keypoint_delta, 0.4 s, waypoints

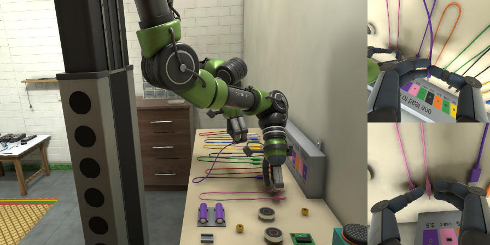R 233 411 726, 0 100 2, 7 -2 100, 17, tips 0 -18 130, 12 16 130, -12 16 130. L 162 328 876, 15 95 -27, -17 30 94, 0, tips 0 9 125, 12 -6 130, -12 -8 130. Base. Camera 1225, -1 27 96, 100 5 0

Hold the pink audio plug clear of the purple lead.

R499517500500500496501500505t500500500i500500500m500500500 L500500500t500483487i500515489m500517488 B500500500
